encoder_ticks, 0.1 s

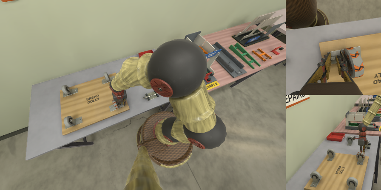R joints -36 -8 41 113 8 31 -150, 348 259 51, 0 9 -100, 1 100 9, 20. Torso joints 239. Camera 32 177 800, 41 -13 -91, -29 -96 0
1635,1955,2515,3335,2141,2397,339,20,239

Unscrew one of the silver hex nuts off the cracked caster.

1639,1954,2511,3336,2145,2406,356,27,239
